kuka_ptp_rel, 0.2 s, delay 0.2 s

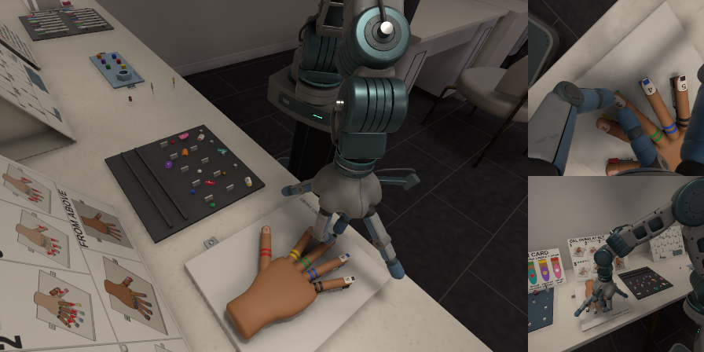R joints -31 -3 21 112 -5 44 48, 501 318 54, 1 8 -100, 98 -17 0, 12, tips 0 -16 157, 124 0 138, 0 15 157, -124 0 138. Torso joints 540. Base. Camera 860 379 510, -60 -38 -70, -61 79 9

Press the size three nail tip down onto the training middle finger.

PTP_REL {A1 -2.16, A2 -1.25, A3 0.88, A4 -1.61, A5 4.51, A6 3.39, A7 0.19}
GRIP(12.9)
SET_middle({middle_x 0.0, middle_y -1.3, middle_z 0.4})
